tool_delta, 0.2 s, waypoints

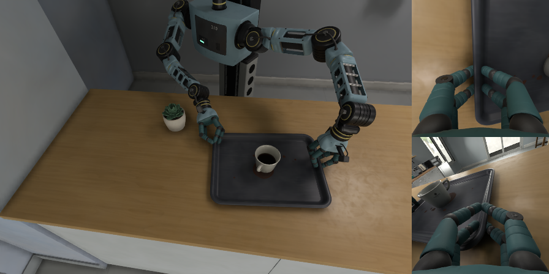R -3 687 551, 27 34 -90, -92 35 -14, 0, tips 18 -4 130, 19 8 130, -19 8 130, -19 -9 131. L 352 699 456, -22 97 -5, -97 -21 7, 4, tips 18 8 129, 19 -12 131, -19 -12 129, -19 9 130. Camera 716, -4 77 64, 100 5 0

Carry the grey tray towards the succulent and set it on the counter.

R506496498501502498500t500503499i500496499m500496499r500504498 L501501495501503500496t500482491i500537474m500532479r500469480
